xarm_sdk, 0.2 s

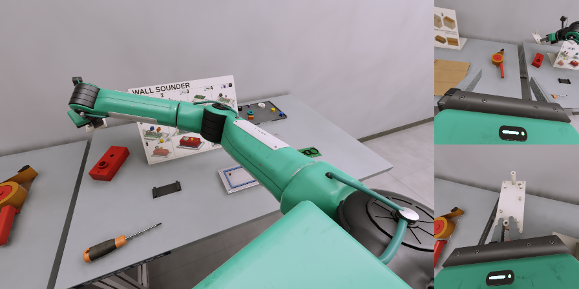R 836 44 165, 69 16 -70, 23 -97 1, 11. L 442 457 333, 83 -25 -50, -30 -95 -2, 110. Base. Head -34 43. Camera 124 -44 552, 61 -41 -68, -55 -83 0
right.set_servo_cartesian([836.4, 43.7, 165.0, 179.6, -45.3, 13.8])
right.set_gripper_position(86)
left.set_servo_cartesian([442.0, 456.8, 333.0, -177.5, -60.1, -19.6])
left.set_gripper_position(850)
base.move(0.0, 0.0, 0.0)
head.move(-33.6, 42.5)

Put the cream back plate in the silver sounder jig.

right.set_servo_cartesian([817.0, 39.9, 215.8, 179.5, -45.2, 18.8])
right.set_gripper_position(0)
left.set_servo_cartesian([442.0, 457.1, 332.9, -177.4, -60.1, -19.7])
base.move(0.0, 0.1, 0.0)
